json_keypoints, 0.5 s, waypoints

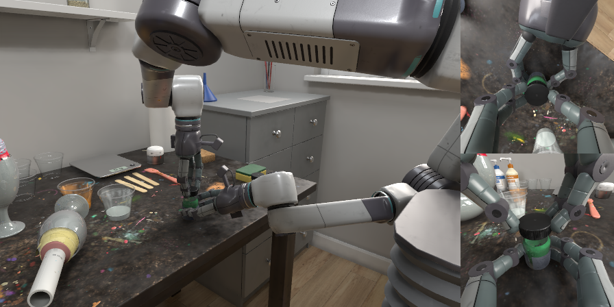R 643 137 28, 88 29 -37, 32 -95 0, 35, tips 0 -26 145, 12 25 146, -12 25 146. L 647 139 82, -1 0 -100, -49 87 0, 31, tips 0 25 145, 12 -23 147, -12 -22 146. Camera 87 656 404, 61 -73 -29, -76 -64 2
{"right": {"points": [537.3, 101.6, 72.6, 634.3, 162.8, 27.8, 651.6, 111.0, 27.9], "thumb": [0.0, -26.5, 144.8], "index": [11.5, 25.0, 146.5], "middle": [-11.5, 25.4, 146.1]}, "left": {"points": [647.9, 139.6, 201.9, 634.9, 161.4, 81.9, 659.5, 117.1, 81.9], "thumb": [0.0, 25.1, 145.1], "index": [11.5, -22.9, 146.7], "middle": [-11.5, -22.4, 146.4]}}

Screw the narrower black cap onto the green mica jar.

{"right": {"points": [536.7, 101.7, 72.2, 635.9, 156.0, 27.4, 648.6, 118.1, 27.4], "thumb": [0.0, -12.7, 140.3], "index": [11.5, 13.2, 143.5], "middle": [-11.5, 15.0, 143.2]}, "left": {"points": [647.2, 139.8, 191.9, 635.4, 153.2, 71.9, 659.0, 125.4, 72.0], "thumb": [0.0, 10.2, 140.2], "index": [11.5, -10.9, 143.5], "middle": [-11.5, -11.5, 143.4]}}
